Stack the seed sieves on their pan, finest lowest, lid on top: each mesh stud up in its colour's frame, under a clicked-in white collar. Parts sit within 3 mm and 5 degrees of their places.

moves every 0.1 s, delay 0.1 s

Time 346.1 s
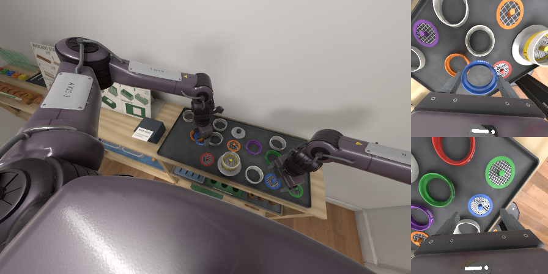C558 R583657296500600500525500403095e626548250 L502646342500600500542500409080e436547332

R500500499500500500500 L542494466
L541495466e542499502
L539495468e546489498
L534496473e540492496
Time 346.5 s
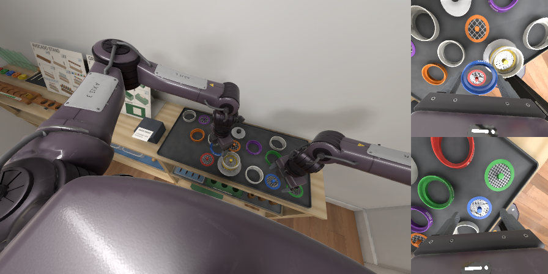C558 R584657296500600500525500403095e626548249 L521644327500600499542500409080e453548334

L527497477e530498496
L516497486
L506498493
L501500497
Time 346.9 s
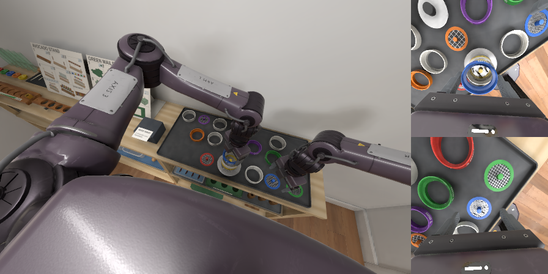C558 R584657296500600500525500403095e626548250 L533642318500600500542500409080e467545332

hold
R499499499
hold
hold
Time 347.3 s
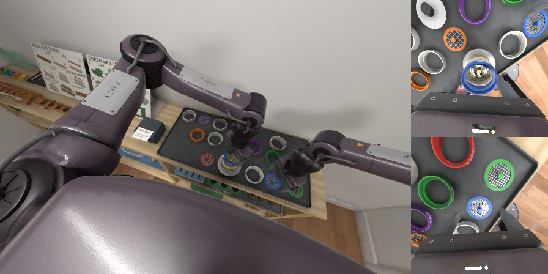C558 R584657296500600500525500403095e626548250 L534643317500600499542499409080e468546332

hold
R498499500 L497499500
R497499500
hold
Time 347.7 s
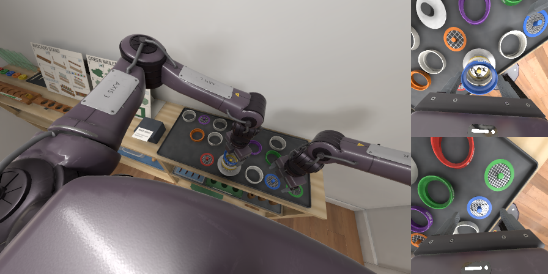C558 R584657296500600500525500403095e626548250 L534643317500600499542499409080e467546332

hold
hold
R497507500500500500460 L498505499
R496515500500500500460 L497510499
R497516500500500500460 L497512499
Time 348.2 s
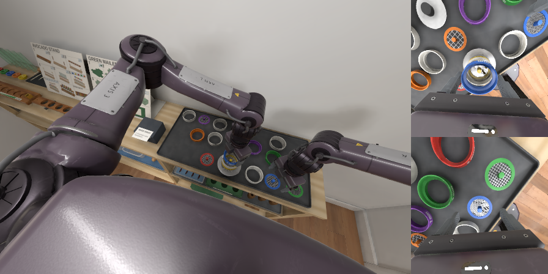C558 R583658296500600500525500403095e626549251 L534643317500600499542499409080e467546332

R498513500 L498510499
R498509499500500500460 L499507499
R499506499500500500460 L499505499
R499502500500500499471e500506501 L499504499
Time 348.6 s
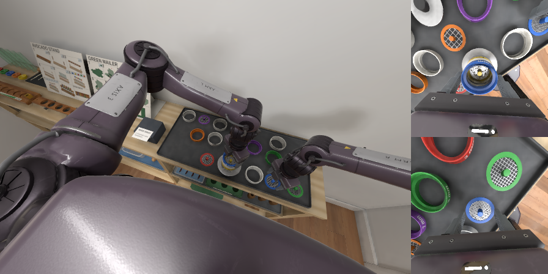C558 R583665296500600500525500403061e625552253 L533648317500600499542499409080e468549332

Re500504501 L499503499
R498499499500500500500
hold
hold
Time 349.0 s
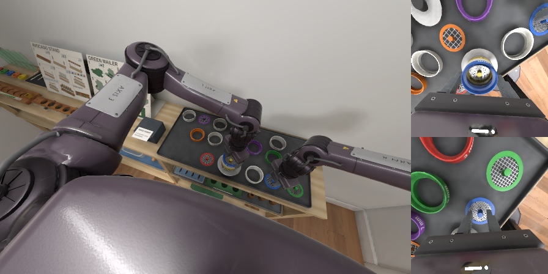C558 R583665296500600500525500403032e625553253 L534649317500600499542499409080e468549332

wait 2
R499499500500500500476 L499501500501500500515
hold
L499500500
L499499499500500500500
R499499499
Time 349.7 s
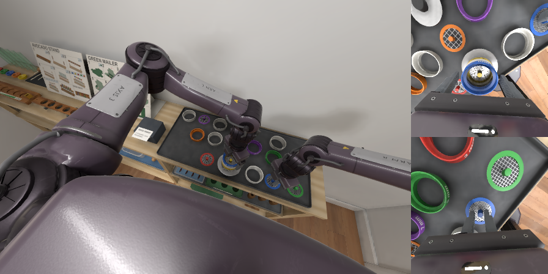C558 R582665296500600500525500403014e625553253 L534649317500600500542500409095e468549332

L498497499
L498496499
L499494500
R499497499 L499490500
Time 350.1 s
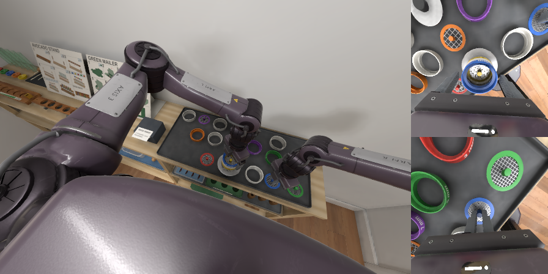C558 R583665296500600500525500403011e625553253 L533648317500600500542500409095e468549332

R499493499 L497487502
R499486499 L491487509
R498479500 L485490518
R492474503 L479494527e478491503
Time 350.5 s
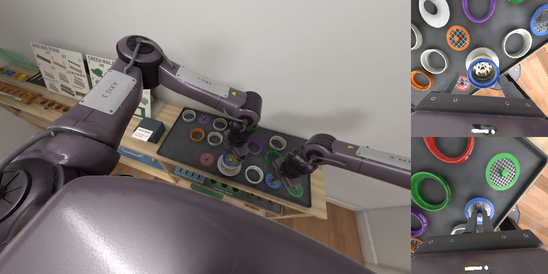C558 R582661296500600500525500403011e625552252 L531643320500600500542500409095e465546333

R484473506 L474498534e476491502
R474473510 L470501540
R466474513 L468503544
R459474516 L468505545
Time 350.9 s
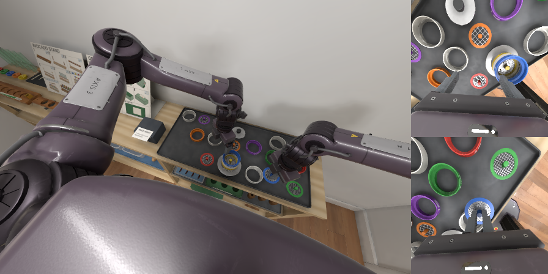C558 R574650300500600500525500403011e624547255 L520643336500600500542500409095e454543334

R455477517e476490535 L467508544
R453481519e471491537 L468509543
R452485519e464488538 L468509543
R453490518e461486535 L468510543
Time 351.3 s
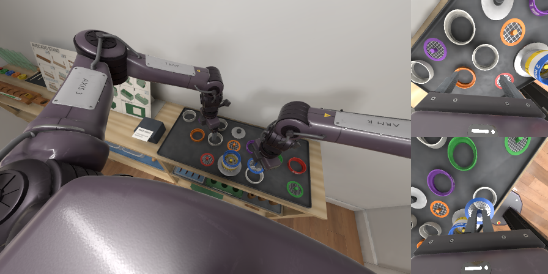C558 R555640308500600500525500403011e614543269 L507646356500600499542499409095e445544333

R457494517 L468511543
R463497515 L469511543
R470499512 L470511543e507506502
R481501507 L471511541
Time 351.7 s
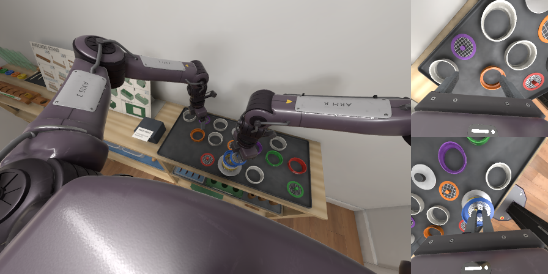C558 R538638315500600499525499403011e599540282 L493651375500600499542499409095e442546333

R491501502 L474509539
R497500500 L478508532e516520501
R500499499 L482506525
L487504515
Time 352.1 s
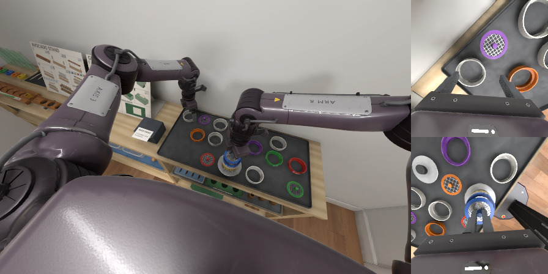C558 R533639317500600499525499403011e593541285 L482656391500600499542499409095e447551333

L494501507
L498499502
hold
hold
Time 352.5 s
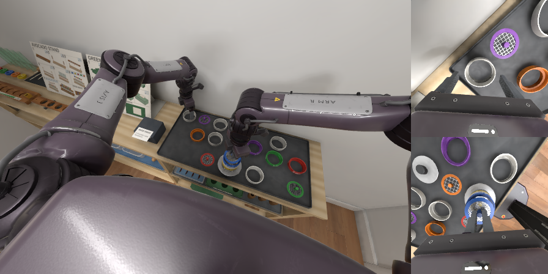C558 R533638317500600500525500403011e593541285 L479657395500600500542500409095e450554333

hold
hold
L501499497
R502500498 L502498496
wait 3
